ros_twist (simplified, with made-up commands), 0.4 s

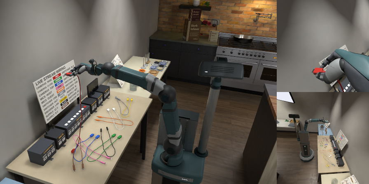R 82 -638 1498, 55 -74 -38, -77 -63 9, 6, tips 15 32 124, 15 61 125, 7 45 62. Base. Camera 1106 110 2043, -84 -27 -48, -32 95 3

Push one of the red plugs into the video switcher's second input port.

twist: {linear: {x: -0.001, y: 0.001, z: 0.270}, angular: {x: -0.47, y: 0.00, z: 0.00}}
gripper: {position: 0.000}
thumb: {thumb_x: 0.000, thumb_y: 0.000, thumb_z: 0.000}
index: {index_x: 0.000, index_y: 0.000, index_z: 0.000}
middle: {middle_x: 0.000, middle_y: 0.000, middle_z: 0.000}
cmd_vel: {linear: {x: 0.000, y: 0.000}, angular: {z: 0.000}}
